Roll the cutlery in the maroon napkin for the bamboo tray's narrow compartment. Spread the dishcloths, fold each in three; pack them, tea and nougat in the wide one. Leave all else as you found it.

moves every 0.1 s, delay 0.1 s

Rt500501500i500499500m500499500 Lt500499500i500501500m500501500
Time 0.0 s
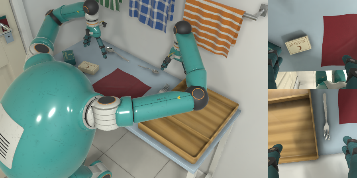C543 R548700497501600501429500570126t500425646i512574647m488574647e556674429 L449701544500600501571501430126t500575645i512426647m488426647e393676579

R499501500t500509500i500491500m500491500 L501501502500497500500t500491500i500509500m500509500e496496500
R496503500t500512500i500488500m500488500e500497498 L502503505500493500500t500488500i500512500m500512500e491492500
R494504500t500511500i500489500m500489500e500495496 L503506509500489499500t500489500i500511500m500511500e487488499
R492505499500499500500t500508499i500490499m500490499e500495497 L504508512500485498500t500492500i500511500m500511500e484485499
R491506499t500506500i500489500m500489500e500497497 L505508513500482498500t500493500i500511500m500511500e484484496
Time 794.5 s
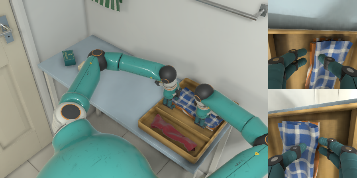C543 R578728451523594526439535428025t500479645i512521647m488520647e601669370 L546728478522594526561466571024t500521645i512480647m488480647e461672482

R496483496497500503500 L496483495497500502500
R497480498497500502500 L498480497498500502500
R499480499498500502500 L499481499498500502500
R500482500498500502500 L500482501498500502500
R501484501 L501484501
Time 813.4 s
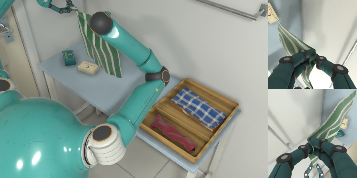C543 R468635496493548587460579454000t500494646i512504646m488503647e521664446 L428635529572558537540421546000t500506646i512498646m488497647e336656502

hold
hold
hold
hold
hold
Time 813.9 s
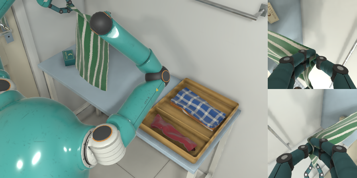C543 R468635496493548587460579454000t500494646i512504646m488503647e521664446 L428635529572558537540421546000t500506646i512498646m488497647e336656502

hold
hold
hold
hold
hold
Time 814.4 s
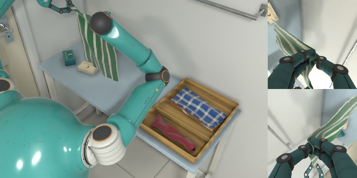C543 R468635496493548587460579454000t500494646i512504646m488503647e521664446 L428635530572558537540421546000t500506646i512498646m488497647e336656502

hold
hold
hold
hold
hold
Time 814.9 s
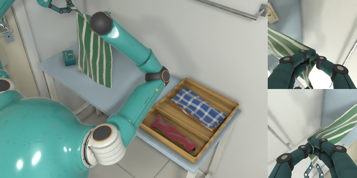C543 R468635496493548587460579454000t500494646i512504646m488503647e521664446 L428635529572558537540421546000t500506646i512498646m488497647e336656502

hold
hold
hold
hold
hold
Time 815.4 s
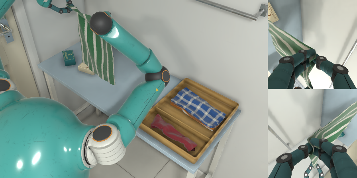C543 R468635496493548587460579454000t500494646i512504646m488503647e521664446 L428635529572558537540421546000t500506646i512498646m488497647e336656502

hold
hold
hold
hold
hold
